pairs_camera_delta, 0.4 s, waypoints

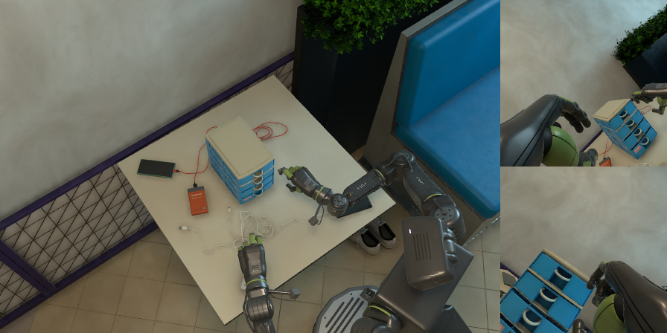R 118 44 1869, -64 -13 75, -47 -71 -53, 30, tips 16 16 107, 16 78 108, 6 44 74, -10 40 66, -21 39 60. L 17 246 1574, -7 -20 98, 11 97 21, 32, tips 15 -23 124, 24 -70 125, 6 -70 125, -10 -40 66, -21 -39 60. Base. Camera 1812, -2 -50 -86

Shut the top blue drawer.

R: position x=+55 y=-36 z=-59 rotation rx=-4.5 ry=+3.0 rz=-9.7 grip=+1 thumb thumb_x=-1 thumb_y=+0 thumb_z=+0 index index_x=+0 index_y=+0 index_z=+0 middle middle_x=+0 middle_y=+0 middle_z=+0 ring ring_x=+0 ring_y=+1 ring_z=+0 little little_x=+1 little_y=+0 little_z=-1 | L: position x=+0 y=+0 z=+1 rotation rx=-0.4 ry=+0.5 rz=-0.3 grip=+1 thumb thumb_x=+0 thumb_y=+1 thumb_z=+0 index index_x=+0 index_y=-2 index_z=+0 middle middle_x=+0 middle_y=+0 middle_z=+0 ring ring_x=+0 ring_y=+0 ring_z=-1 little little_x=-1 little_y=+0 little_z=+0 | base forward=+0 left=+0 turn_left=+0.0
